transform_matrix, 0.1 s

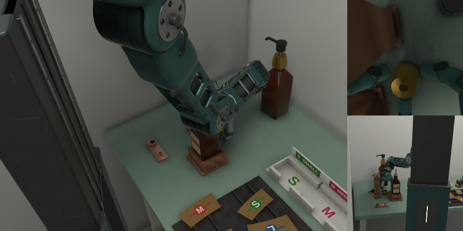R 269 310 25, -14 4 -99, 93 -33 -14, 45, tips 0 -30 152, 27 15 152, -27 15 153. Base. Camera 59 -488 872, 7 73 -68, 97 -19 -11
matrix: 0.333 0.933 -0.136 0.269 0.943 -0.330 0.043 0.310 -0.005 -0.143 -0.990 0.025; gripper: 0.045; thumb: 0.000 -0.030 0.152; index: 0.027 0.015 0.152; middle: -0.027 0.015 0.153
base: 0.000 0.000 0.000

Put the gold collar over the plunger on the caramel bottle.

matrix: 0.333 0.933 -0.135 0.269 0.943 -0.330 0.044 0.310 -0.003 -0.142 -0.990 0.020; thumb: 0.000 -0.031 0.152; index: 0.026 0.016 0.152; middle: -0.026 0.016 0.153
